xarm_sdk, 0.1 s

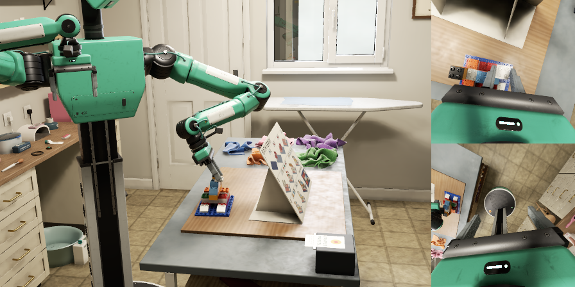R 403 -130 1348, 0 0 -100, 0 -100 0, 110. L 381 350 996, 24 44 -87, 88 -47 1, 31. Base. Camera 1979 -308 1604, -89 36 -27, 39 92 -3
right.set_servo_cartesian([403.3, -130.4, 1347.5, 180.0, 0.1, 0.0])
right.set_gripper_position(850)
left.set_servo_cartesian([381.2, 349.6, 995.6, 179.5, -29.9, 62.3])
left.set_gripper_position(239)
base.move(0.0, 0.0, 0.0)

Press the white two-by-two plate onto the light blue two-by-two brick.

right.set_servo_cartesian([403.6, -130.6, 1347.5, 180.0, 0.1, 0.0])
left.set_servo_cartesian([339.0, 352.6, 996.8, 180.1, -29.8, 60.0])
left.set_gripper_position(163)
